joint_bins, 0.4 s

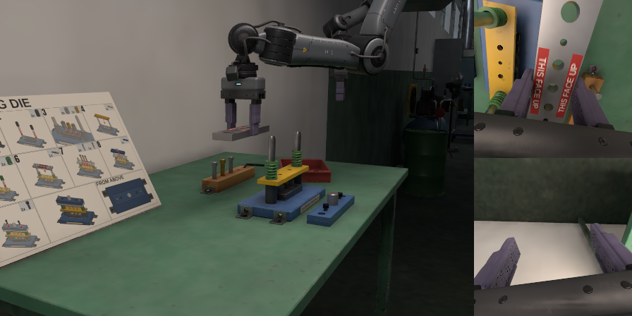R joints 48 73 -84 133 -71 -32 144, 245 -307 1067, 0 0 -100, 0 100 0, 94. L joints 16 9 46 82 -31 -100 -117, 421 548 1028, 0 0 -100, 98 -20 0, 50. Torso joints 678. Base. Camera 139 1605 1160, 27 -95 -18, -96 -27 0

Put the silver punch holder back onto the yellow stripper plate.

128 128 128 128 128 128 128 255 119 100 164 184 118 99 101 109 128 128 128 128
